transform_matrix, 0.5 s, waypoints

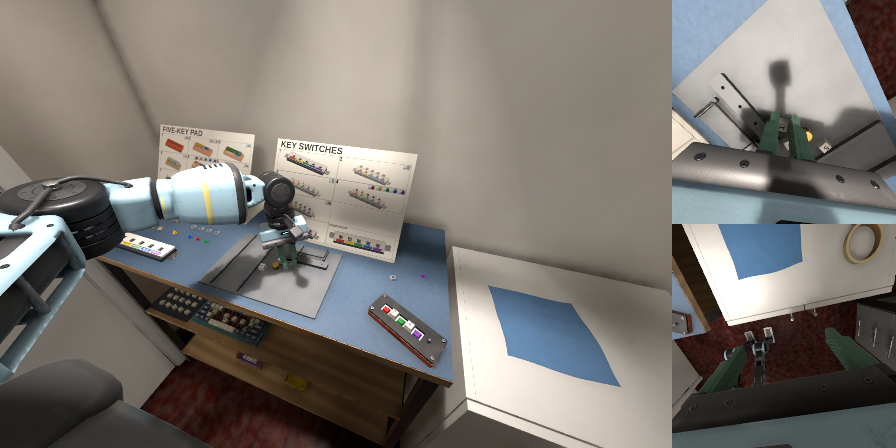R 415 -377 200, 0 0 -100, 0 -100 0, 110. L 553 278 28, -11 -9 -99, -64 77 0, 14. Base. Camera 195 28 469, 76 25 -60, 32 -95 0
right matrix: 1.000 -0.001 0.000 0.415 -0.001 -1.000 0.000 -0.377 0.000 0.000 -1.000 0.200; gripper: 0.110
left matrix: -0.759 -0.643 -0.106 0.553 -0.636 0.766 -0.091 0.278 0.140 -0.001 -0.990 0.028; gripper: 0.014
base: 0.000 0.000 0.000

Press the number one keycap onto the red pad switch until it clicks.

right matrix: 1.000 -0.001 0.000 0.415 -0.001 -1.000 0.000 -0.378 0.000 0.000 -1.000 0.200
left matrix: -0.704 -0.704 -0.095 0.542 -0.697 0.710 -0.101 0.221 0.139 -0.004 -0.990 0.059; gripper: 0.011
